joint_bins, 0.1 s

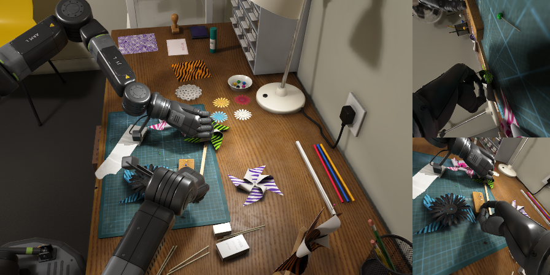R joints 100 45 -70 101 -86 64 -171, 566 -95 771, -19 18 -97, 67 74 1, 0, tips 33 78 94, 29 110 121, 5 40 64, -10 37 59, -22 38 55. L joints 130 37 -123 109 14 -43 34, 698 126 784, 82 32 -47, -38 92 -3, 0, tips 17 -39 106, 19 -52 108, 7 -45 65, -10 -42 57, -22 -42 52. Torso joints 78. Camera 520 -628 1454, 16 72 -68, 98 -22 0

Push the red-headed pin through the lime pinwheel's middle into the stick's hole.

130 126 129 126 129 130 129 0 128 128 128 128 128 128 128 128 128 128 128 128 128 128 128 128 128 128 128 128 128 128 2 128 128 128 128 128 128 128 128 128 128 128 128 128 128 128 128
